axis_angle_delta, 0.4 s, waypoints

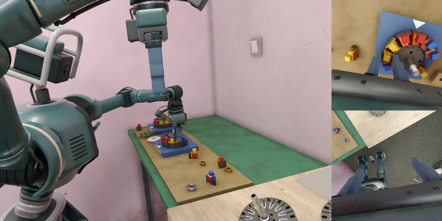R 385 -298 410, 0 0 -100, 0 -100 0, 110. L 443 308 78, 0 0 -100, -24 97 0, 27. Base. Camera 389 -768 465, 1 97 -23, 99 -3 -10

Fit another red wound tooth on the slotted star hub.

right position: 0.0 0.0 0.0
left position: 0.2 -0.2 1.5
base: 0.0 0.0 0.0
